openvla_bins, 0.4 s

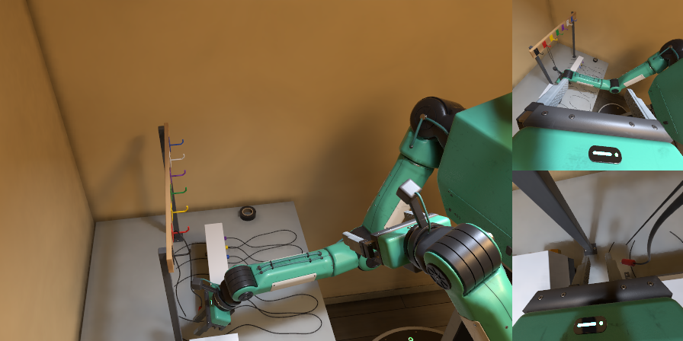R -159 426 1356, -57 67 47, -15 -65 74, 30. L 211 98 838, -26 -8 96, 93 -28 23, 110. Camera 1329, 0 -76 -64

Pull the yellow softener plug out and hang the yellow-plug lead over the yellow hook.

130 121 122 128 128 128 69 128 128 128 128 128 128 255
